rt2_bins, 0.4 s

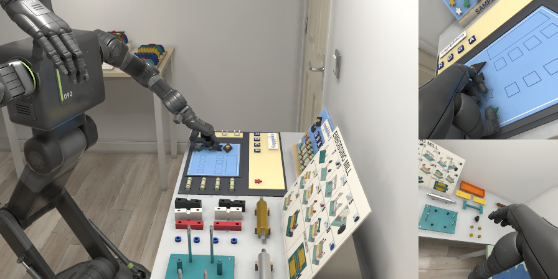R 423 -408 549, 0 0 -100, 100 0 0, 96, tips 15 -12 123, 21 106 124, 4 106 125, -13 107 122, -28 104 102. L 330 348 -2, 0 0 -100, -90 -43 0, 15, tips 16 -26 105, 17 -69 108, 6 -43 74, -10 -40 66, -21 -39 59. Base. Camera 1080 -1048 818, -42 80 -44, 89 45 -2

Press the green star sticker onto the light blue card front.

0 129 129 128 128 128 128 0 128 128 128 128 128 128 128 128 128 128 128 128 128 128 128 129 128 135 128 128 128 212 128 129 129 128 128 128 128 128 128 128 128 128 128 128 128 128 128 128
